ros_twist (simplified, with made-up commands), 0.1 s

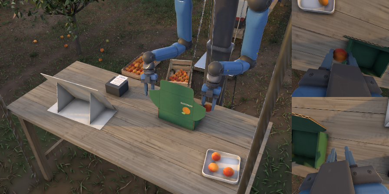R 402 -249 115, 34 20 -92, 33 -94 -9, 29. L 404 127 165, 23 1 -97, 12 -99 1, 44. Base. Camera 1532 458 1120, -66 -43 -61, -52 85 -3

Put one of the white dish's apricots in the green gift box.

right_twist: {linear: {x: 0.000, y: 0.000, z: 0.000}, angular: {x: 0.00, y: 0.00, z: 0.00}}
right_gripper: {position: 0.029}
left_twist: {linear: {x: -0.033, y: -0.231, z: -0.039}, angular: {x: 0.04, y: 0.05, z: -0.08}}
left_gripper: {position: 0.042}
cmd_vel: {linear: {x: 0.000, y: 0.000}, angular: {z: 0.00}}
